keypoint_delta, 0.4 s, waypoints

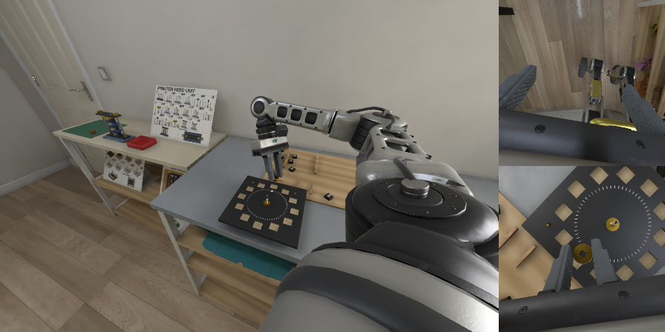R 83 322 420, 20 89 -41, -82 -8 -57, 25. L -425 111 -88, 0 100 0, 66 0 75, 110. Base. Head -49 34. Camera 428, 0 57 83, 100 0 0

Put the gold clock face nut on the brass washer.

R478514463471479443506485483 L500500500 B500500500
